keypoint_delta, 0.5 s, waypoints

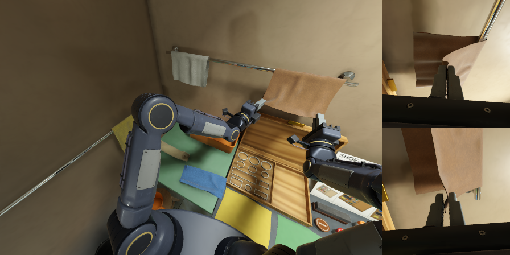R 501 330 381, 43 -21 88, -8 -98 -19, 8. L 318 328 486, 77 -21 60, -16 -98 -13, 2. Base. Head 15 45. Camera 737, 0 71 71, 100 0 0

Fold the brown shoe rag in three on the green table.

R500500501500494499502509503 L500500502500497499501506500 B500500500 E501500
